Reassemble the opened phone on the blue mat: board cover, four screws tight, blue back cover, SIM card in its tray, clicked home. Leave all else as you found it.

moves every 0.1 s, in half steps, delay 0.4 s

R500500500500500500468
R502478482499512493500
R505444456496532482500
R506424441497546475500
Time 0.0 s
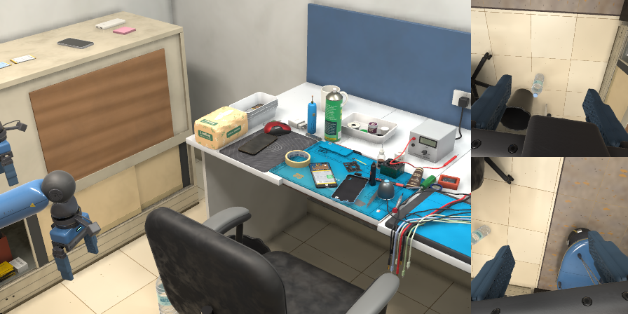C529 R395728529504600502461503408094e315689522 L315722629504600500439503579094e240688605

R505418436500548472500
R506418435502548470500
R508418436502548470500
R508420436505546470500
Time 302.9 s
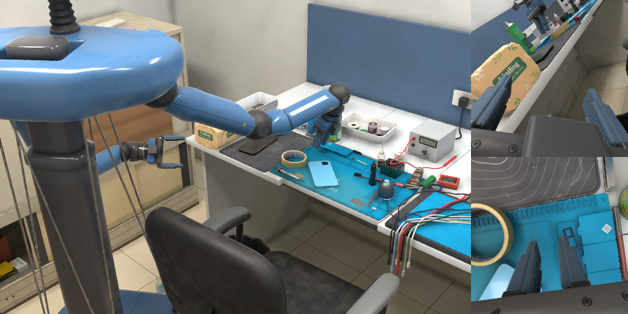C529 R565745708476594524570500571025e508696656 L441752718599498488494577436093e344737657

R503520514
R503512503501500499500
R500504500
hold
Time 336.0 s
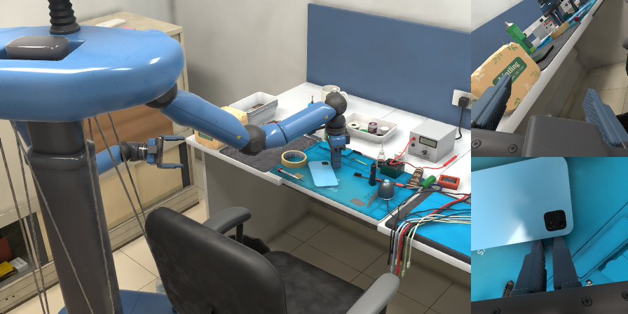C529 R577754683505600501494499600014e503707649 L441752718599498488494577436093e344737657

hold
R500500500500500500506
hold
hold
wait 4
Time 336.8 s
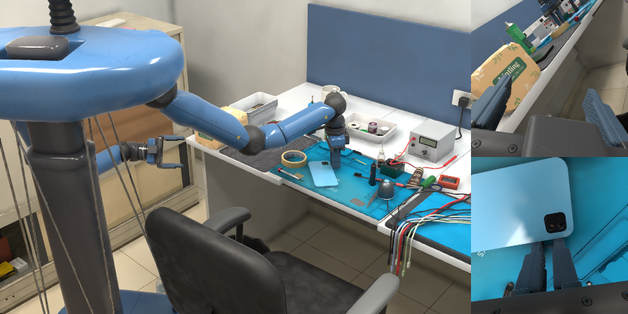C529 R577754683505600501494499600020e503707649 L441752718599498488494577436093e344737657

hold
R503498500
R511498500
R517500500
R517502500
R511500500
R506498500
hold
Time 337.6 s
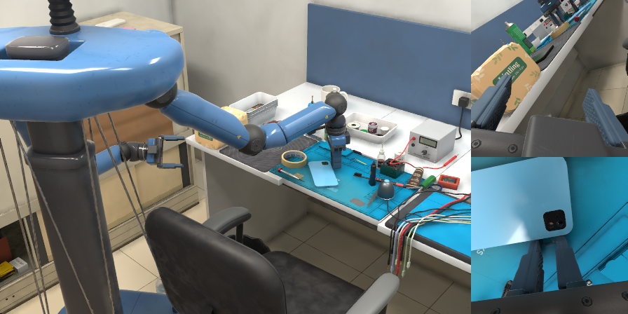C529 R579753683505600501494499600020e505705649 L441752718599498488494577436093e344737657

hold
R500500500499500499486
hold
hold
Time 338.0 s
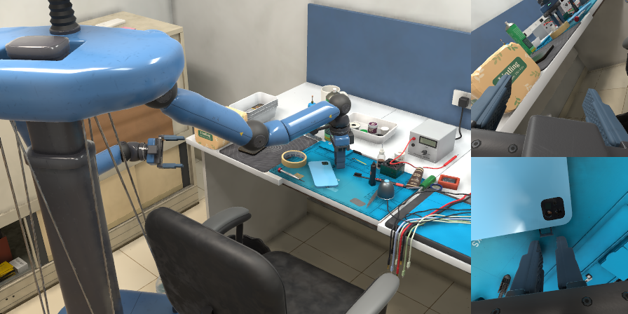C529 R581754684505600501494499600020e506703649 L441752718599498488494577436093e344737657

hold
hold
hold
hold
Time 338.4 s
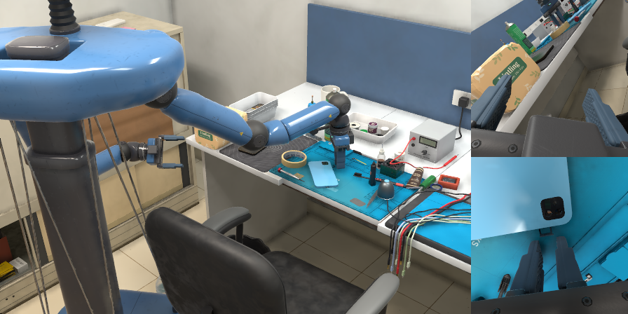C529 R581754684505600501494500600010e506703650 L441752718599498488494577436093e344737657

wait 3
R497498500
R493498499
R490500498
R492500500
R492498500
R490500498
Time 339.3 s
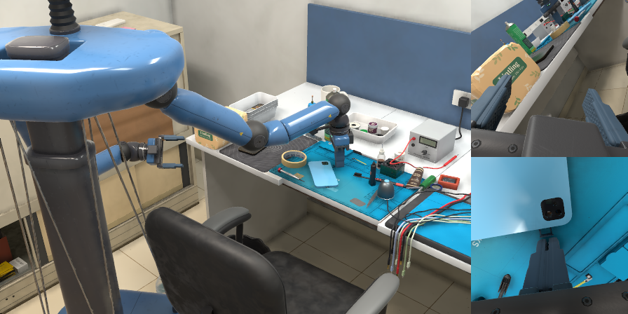C529 R580754683505600501494500600002e505704649 L441752718599498488494577436093e344737657

R490500498
R492500500
R492500500
hold
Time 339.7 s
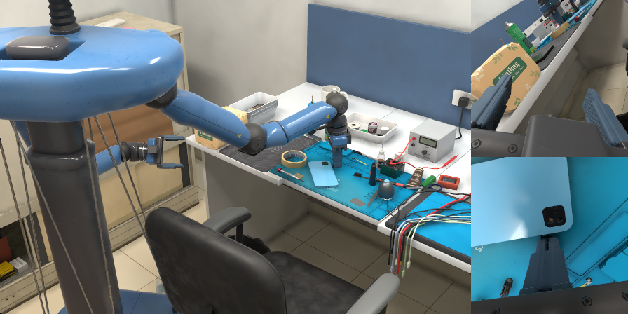C529 R578754683505600501494500600002e504706649 L441752718599498488494577436093e344737657

hold
hold
R506492500501500501533
R511486500
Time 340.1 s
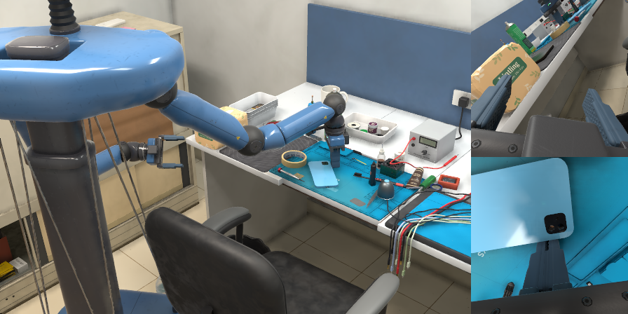C529 R577754683505600501494500600002e502707649 L441752718599498488494577436093e344737657

R511476500
R506474500
R503482500
R500492500
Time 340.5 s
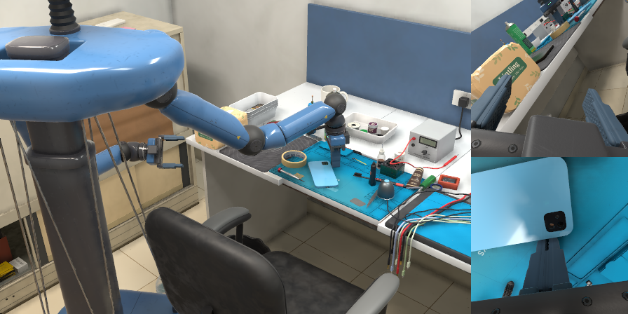C529 R578752683505600501494499600002e504706649 L441752718599498488494577436093e344737657

hold
hold
hold
hold
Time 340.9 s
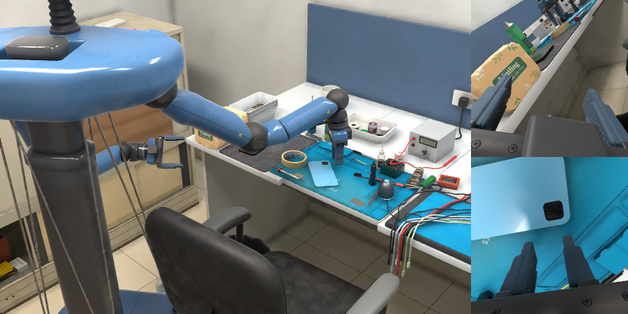C529 R579749683505600501494499600035e505704649 L441752718599498488494577436093e344737657

R500494500 L499496499
R500482500e499484501 L500482500e500482500
R500466500e497466500 L500466500e501464501
R500454500e500458500 L500452500e500456500
R499448499e500458500 L499448499e499460499
R500452500e500460500 L499454499e499460499
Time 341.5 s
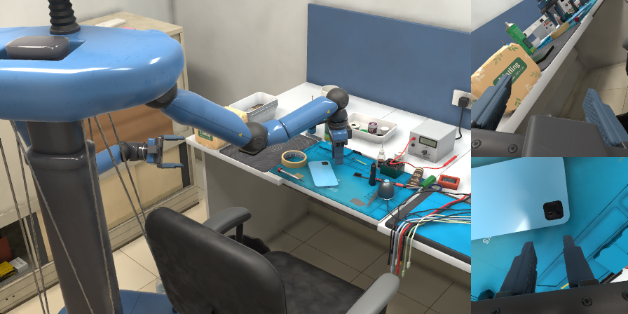C529 R579747683505600501494499600035e505703649 L441751718599498488494577436093e344735656

R500458500e500460500 L500460500e500460500
R500464500e497462500 L500464500e501460501
R500474500e497464500 L500474500e501460504
hold
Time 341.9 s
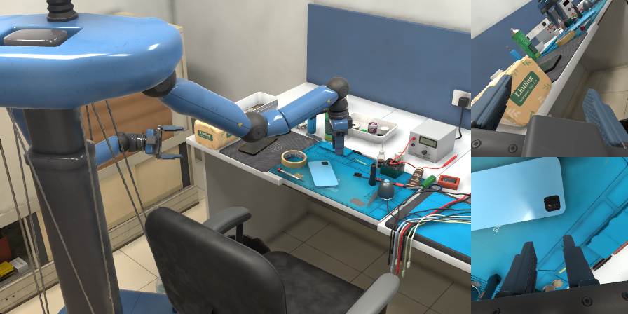C529 R579736683505600501494499600035e505693649 L441740718599498488494577436093e344726656

hold
hold
hold
hold
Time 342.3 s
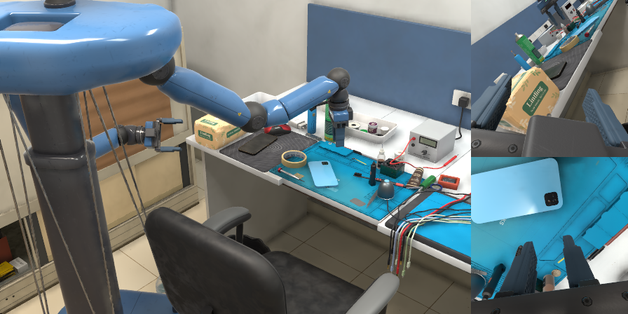C529 R579731683505600501494499600035e505686649 L441735718599498488494577436093e344719657

R476506493494464497500
R452514485489426494500
R441520482486414494500
R444516482486414497500
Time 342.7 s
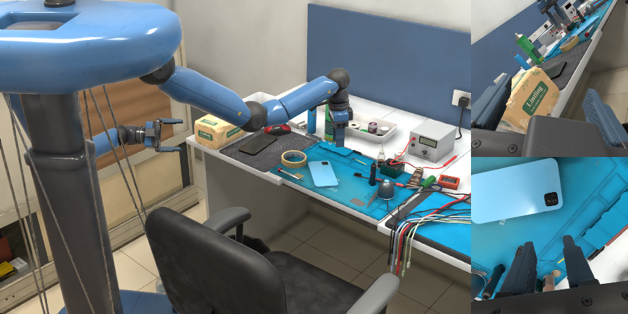C529 R579731684505600501494499600035e505687649 L441735718599498488494577436093e344719657

R444518482483414500500
R445518484483414500500
R445518484482414501500
R445518484480414503500
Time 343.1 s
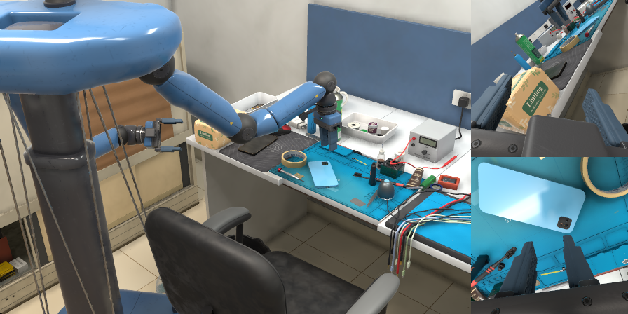C529 R567735680510599496439509579035e494698647 L441735718599498488494577436093e344719657

R444518482479414504500
R445516484480416505500
R445516484479416507500
R444518482476414507500
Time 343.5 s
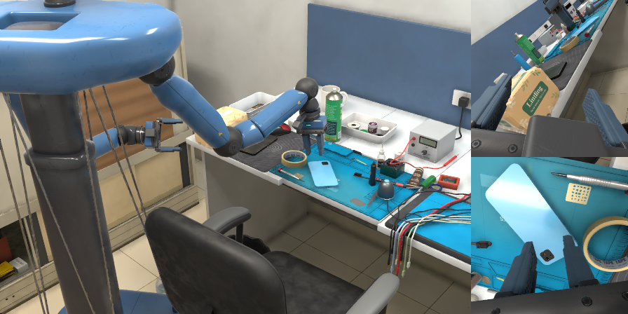C529 R555739676514599490404516523035e482707644 L441735718599498488494577436093e344719657

R444518482477416508500
R448516484479422510500
R469510491486452506500
R490504498494484503500
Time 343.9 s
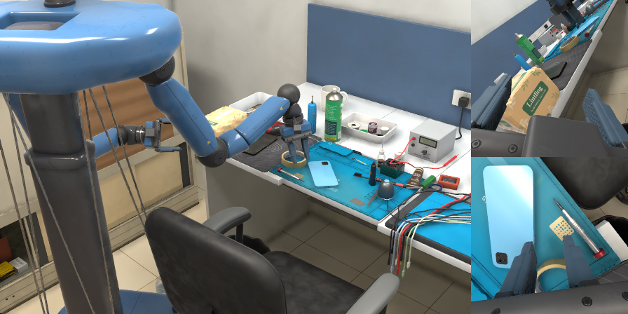C529 R543742673518597484410510458035e470713640 L441735718599498488494577436093e344719657

hold
hold
hold
R500510497499500499482
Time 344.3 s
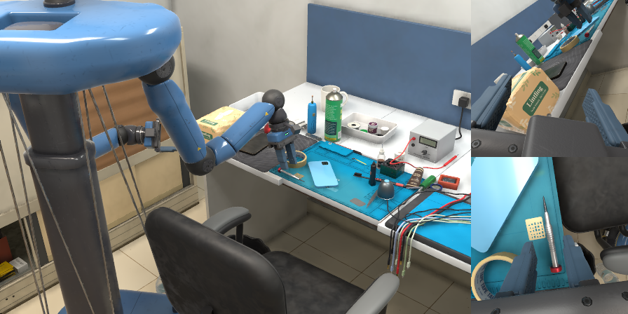C529 R536745671521596481432500427035e464716637 L441735718599498488494577436093e344719657

R501522496499502499500
R501526496
R500522497
R499520499
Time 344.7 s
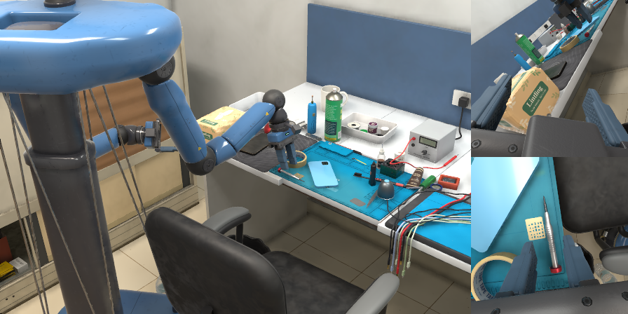C529 R536746671521596481431500427035e464716637 L441735718599498488494577436093e344719656

R500518500
hold
hold
hold
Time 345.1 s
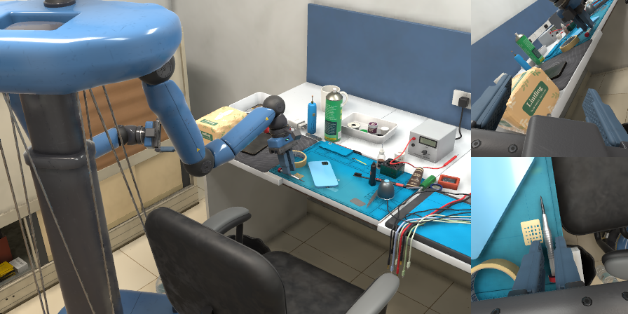C529 R536751670520596480431500428017e462717636 L441735718599498488494577436093e344719656

R500500500500500500493
hold
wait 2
R500498500500500500495
R500498500500500500496
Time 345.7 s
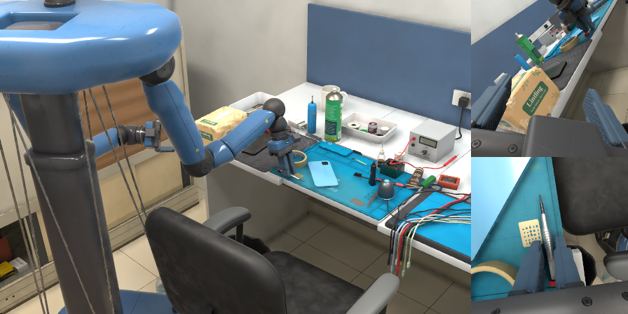C529 R536752670521596480431500428017e462717636 L441735718599498488494577436093e344719657

hold
hold
R500500500500500500497
hold
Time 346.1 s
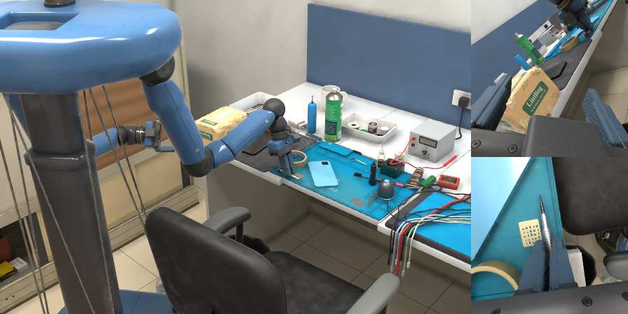C529 R536752670520596480431500428008e462717636 L441735718599498488494577436093e344719657

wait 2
R501480499
R504462499501504499500
R521456504510524499500
R542456512521548502500
R561456516528568503500
R572456516531580503500
